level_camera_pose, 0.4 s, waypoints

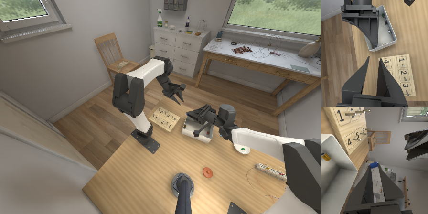R 171 519 386, -62 27 73, -34 -94 6, 18. L 114 444 416, 54 82 -19, -75 37 -55, 24. Camera 642, 0 76 65, 100 0 0
R543630346438527573466406506018 L529611354554582481425537445024

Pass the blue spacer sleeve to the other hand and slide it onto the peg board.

R540627346437509577478403494008 L529609349562575478439529426024
